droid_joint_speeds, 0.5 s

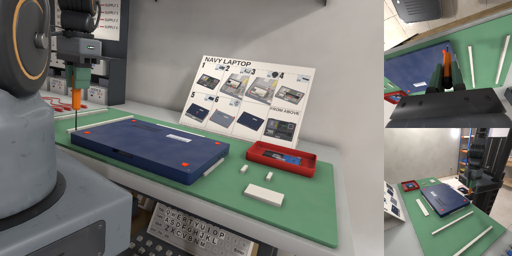R joints -47 14 118 0 48 43, 322 282 163, 0 0 -100, -7 100 0, 18. Torso joints 540. Base. Camera -9 -317 257, 78 57 -27, 61 -78 12

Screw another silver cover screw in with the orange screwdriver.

[-0.04, 0.00, 0.00, -0.01, -0.01, -2.19, 0.91, 0.000, 0.000, 0.000, 0.000]
